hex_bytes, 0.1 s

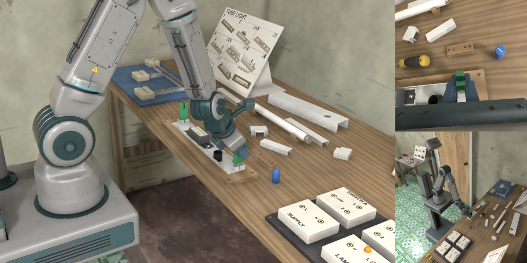R 126 609 1112, 44 79 43, 46 22 -86, 12. Base. Camera 1528, 0 44 90, 100 -1 0

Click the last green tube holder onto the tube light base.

7E980E81C800800800FEC800800800
